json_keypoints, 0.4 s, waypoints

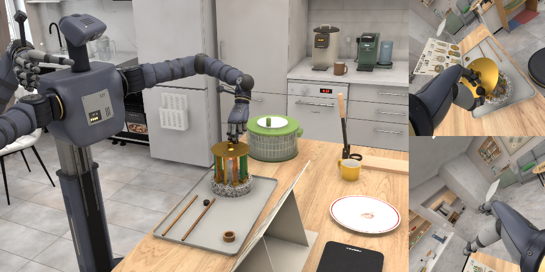R 517 -380 648, 95 29 -13, 30 -95 5, 96, tips 15 -12 123, 21 106 124, 4 106 125, -13 107 122, -28 104 102. L 516 337 197, 0 0 -100, -31 95 0, 33, tips 15 -23 124, 24 -70 125, 6 -70 125, -10 -41 60, -22 -40 54. Camera 1409 -892 866, -60 70 -40, 77 63 -6
{"right": {"points": [403.8, -414.7, 663.8, 499.9, -324.3, 645.2, 534.9, -434.8, 650.6], "thumb": [14.9, -12.0, 123.1], "index": [21.1, 105.6, 124.2], "middle": [3.9, 106.3, 125.3], "ring": [-12.5, 106.7, 121.6], "little": [-28.2, 104.4, 102.2]}, "left": {"points": [516.6, 337.0, 316.9, 508.0, 362.4, 197.0, 524.3, 312.2, 196.8], "thumb": [15.2, -22.6, 123.9], "index": [23.8, -70.5, 125.3], "middle": [5.9, -70.3, 125.0], "ring": [-9.8, -41.1, 59.6], "little": [-21.5, -40.4, 53.7]}}

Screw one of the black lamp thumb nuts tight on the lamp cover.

{"right": {"points": [403.4, -415.9, 662.8, 499.6, -325.5, 644.2, 534.4, -436.0, 649.6]}, "left": {"points": [516.1, 335.7, 315.0, 494.2, 350.4, 194.9, 538.8, 321.1, 195.1], "thumb": [15.3, -22.9, 123.8], "index": [23.8, -70.1, 125.3], "middle": [5.8, -70.0, 125.0], "ring": [-9.8, -39.1, 64.2], "little": [-20.7, -38.6, 59.5]}}
